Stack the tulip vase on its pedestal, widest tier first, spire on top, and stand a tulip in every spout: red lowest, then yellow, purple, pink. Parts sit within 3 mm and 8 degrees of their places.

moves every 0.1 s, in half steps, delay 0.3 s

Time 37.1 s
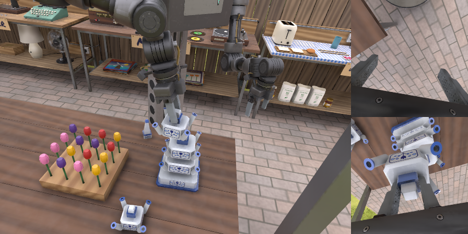C537 R508601388527596493524500597033e430514393 L601640460500600500581500558110e581610531

R501530504500498500500
hold
hold
hold
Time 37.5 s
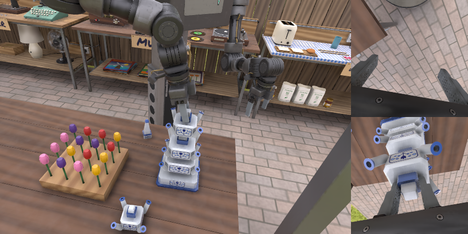C537 R515607394527596496513500599033e439517389 L601640460500600500581500558110e581610531

hold
hold
hold
R500500500500500498500
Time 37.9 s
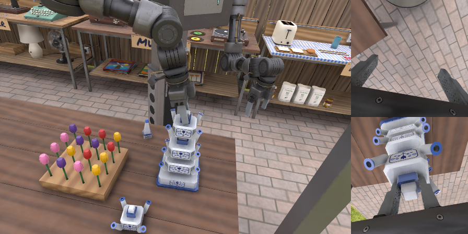C537 R515608395527596496512500599033e440518389 L601640460500600500581500558110e581610531

R500504500
R500508502
R500510502
R500510500
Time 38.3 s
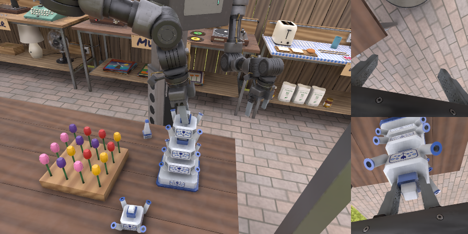C537 R515608394528596497512500599033e439518389 L601640460500600500581500558110e581610531

R500510500
R500510500
R500510502
R500510502
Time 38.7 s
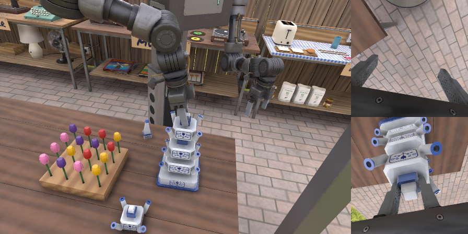C537 R515610394528596497512500599033e439519389 L601640460500600500581500558110e581610531

R500510502
R500510500
R500506500
R500502500
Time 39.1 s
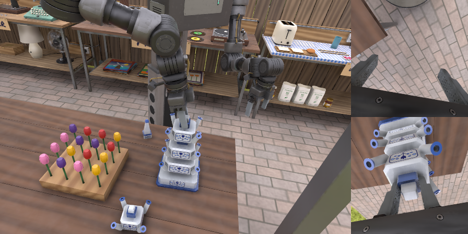C537 R514613395528596497512500599033e439521389 L601640460500600500581500558110e581610531

hold
hold
R500502500500498500526
hold
R500502500500500500500
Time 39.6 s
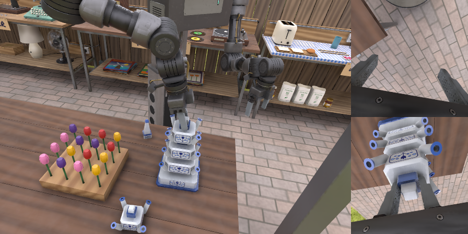C537 R514614394528596497512500599033e440522389 L601640460500600500581500558110e581610531

hold
R500494502e500488498
R498474502
R498452502
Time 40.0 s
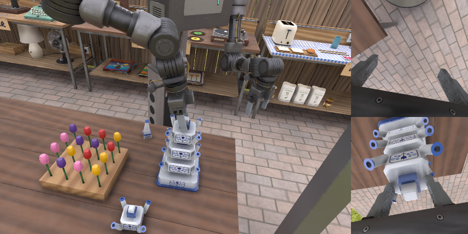C537 R514614394528596497512500599059e440522389 L601640460500600500581500558110e581610531

R496434503
R495432507
R498458516500498502500
R501488520499496504500
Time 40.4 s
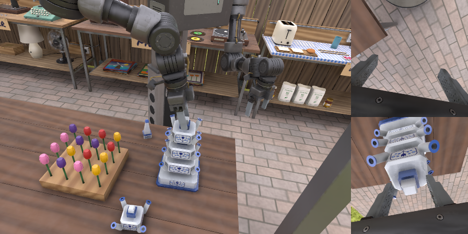C537 R514610395528596497512500599059e439519389 L601640460500600500581500558110e581609531

R504502515
hold
hold
hold
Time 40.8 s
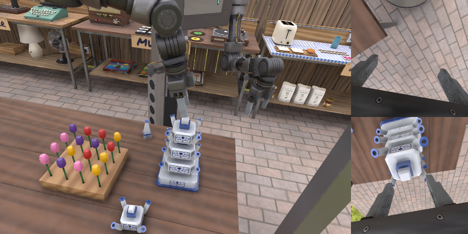C537 R514601397527596497511500599059e438514389 L601640460500600500581500558110e581609531

R500498500 L500496502
R500488500e502484500 L500486500e500488500
R502470500e502466500 L500470500e500470500
R500452500e500452500 L500454500e500456500
